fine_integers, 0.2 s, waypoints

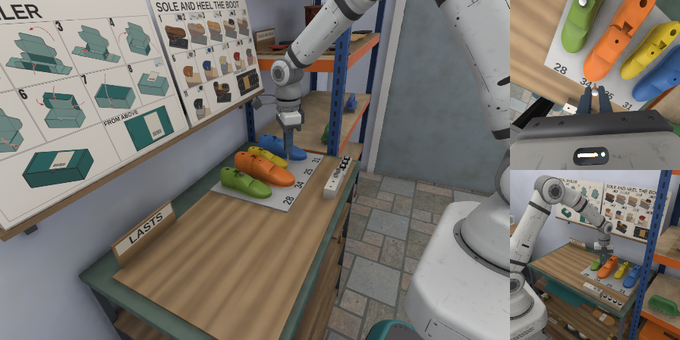R 586 -24 138, 0 0 -100, 78 -63 0, 13. Base. Camera 145 565 501, 61 -61 -51, -73 -68 -7
58570,-2439,13840,28326,13522,-77,1255,0,0,0

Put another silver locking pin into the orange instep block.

63096,-832,13714,30140,8796,-85,0,17,0,3
